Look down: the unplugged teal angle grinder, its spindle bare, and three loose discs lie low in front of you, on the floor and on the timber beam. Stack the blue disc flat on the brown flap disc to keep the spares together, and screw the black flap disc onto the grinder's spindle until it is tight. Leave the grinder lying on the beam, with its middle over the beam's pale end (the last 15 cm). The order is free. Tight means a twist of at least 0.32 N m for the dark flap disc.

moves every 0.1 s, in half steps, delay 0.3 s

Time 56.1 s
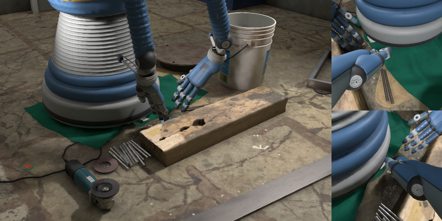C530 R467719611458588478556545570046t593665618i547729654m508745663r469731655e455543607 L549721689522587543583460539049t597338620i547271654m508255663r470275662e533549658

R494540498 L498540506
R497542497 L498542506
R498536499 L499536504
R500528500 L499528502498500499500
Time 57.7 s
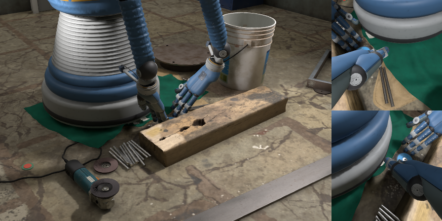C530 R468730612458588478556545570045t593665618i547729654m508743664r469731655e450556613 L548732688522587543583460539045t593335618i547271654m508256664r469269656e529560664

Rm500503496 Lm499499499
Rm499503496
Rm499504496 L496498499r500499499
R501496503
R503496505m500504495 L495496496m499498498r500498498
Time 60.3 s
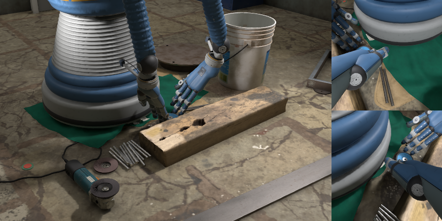C530 R468722612457587477556546569046t593665618i547729654m508745663r469731655e454547610 L548724688524587544582458538045t593335618i547271654m508255663r469269655e531552659

R503420505m501507491 L495420496
R504424501 L496424492m499496496
R504430495m500507491 L497430484
R506442481m500507491e501456471 L499442470m500495494
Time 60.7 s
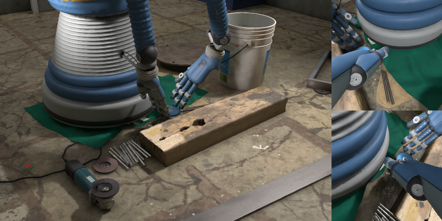C530 R468712612458587476556546569046t593665618i547729654m508746662r469731655e458534605 L548714688524587543582458538045t593335618i547271654m508256663r470269655e533541654

R511460461 L504460449m499500499
R515476442m500508490 L506476430m499501500
R520488429 L513486418m499501501r498497497
R520492420m500508489 L511492415m500497495
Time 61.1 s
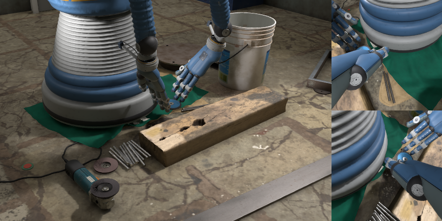C530 R468703609458587476556546569046t593665618i547729654m508745662r469731655e460525602 L548705686524587543582458538045t593335618i547271654m508256664r470270656e533533650

R521496418m499505493 L512494413m500493492
R519496418 L508496412m500495494r499493492e480518497
R514496420 L502496412m500495494r500493491e480518497
R504496425m500505492 L494496416m501496495r499493492
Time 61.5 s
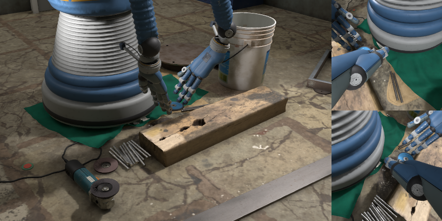C530 R471702598457587477555546570047t593665618i547729654m509748660r469731655e458527599 L551704674523587545582458539043t593335618i547271654m507260669r469272659e529534647

R489496431m500505492 L482496420m501496494
R475498435m500506490 L466496425m500496494r499494493
R463498441m499507489 L453498432m500497494r499494493
R451498444m499508487 L443498437m500498497r500496494e470502488
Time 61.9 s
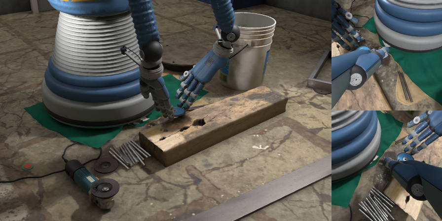C530 R471702585456587478555546570045t593665618i547729654m508743666r469731655e455529596 L551704661522586545582458539046t593335618i547271654m508255662r469268655e525536646

R441498449 L434498440m500500499r500496494e480494489
R436496451m500508486e469502460 L429496442m499497497r499496495e494488492
R432498452m500507487e470504463 L426496444m499498497r499494492e494488494
R429498453m501510485 L422496442m499497497r499494491e497490495
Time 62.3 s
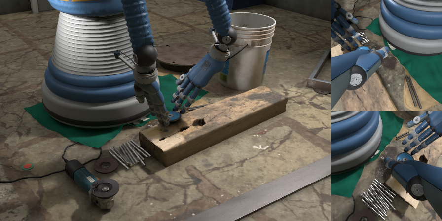C530 R465703577457587477556546569045t593665618i547729654m507744662r469731655e451530590 L545704653523586545582458539046t593335618i547271654m508255661r470269657e519536644

R432498452m501512483 L422496442m499498498r499494491e489496494
R429498453m501506494 L422498442e487500496
R431498454m501504497e466510468 L422496442m499500500r498493489e487502496
R434498457m500504498e469512473 L424496443r498493489e484504497
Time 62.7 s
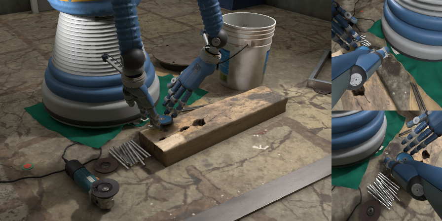C530 R454703569457587477556546569047t593665618i547729654m507747655r469731655e446528584 L535704646524586545582457538045t593335618i547271654m508255662r470270658e517534642

R439500461m500504497 L430498449r498493488
R448502466 L441500457m499500500
R460506476m500507492 L452506467m500499499r499492486
R472510484 L464510475m500500501r499492487
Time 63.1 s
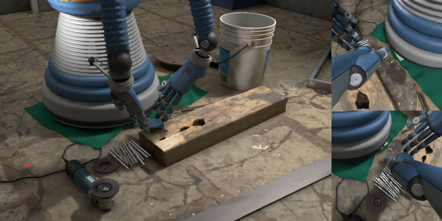C530 R443703561457588477556545569046t593665618i547729654m508745660r469731655e442528579 L523705638524586545582457538045t593335618i547271654m508256662r469269655e513533641

R480512491m499507492 L472514482r499490484
R490514499m499506494 L478516489m500499500r499494492
R497514501m499505494 L484514491m500500499r499495495
R503510503m498505494 L489512494r499496497
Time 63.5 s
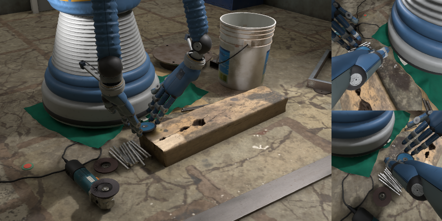C530 R438705558457587477556546569046t593665618i547729654m509745661r469731655e439530577 L519706635524586545582457539045t593335618i547271654m507256663r469267649e509536640

Lr499496497
hold
Rm498506493 Lr499496496
Lm500499500r500496496
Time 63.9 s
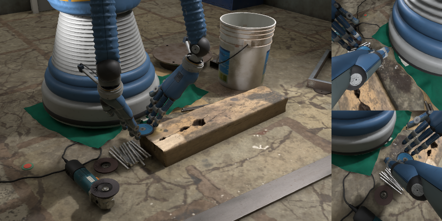C530 R437707558457587477556545570045t593665618i547729654m508744663r469731655e438533577 L518709634523586545582458539045t593335618i547271654m507256662r469268651e509538641

Rm498507492 L495496496r500496496
Lm500500501r499494493
R503498505 Lm500499499r499495494
R501498503m498507491 L498496499r499495495
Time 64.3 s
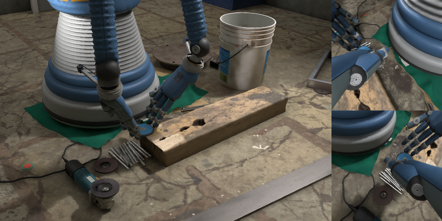C530 R437708558457588478556545570045t593665618i547729654m508744664r469731655e437533577 L518709634523587544582459539045t593335618i547271654m508256663r470268653e509538642

R498498499m498508490 L499496502r499497497
R496496499e501514504 L503496505
R495496496m499508489e500512506 L504496508
R493494496m500507490e499510504 L508496509
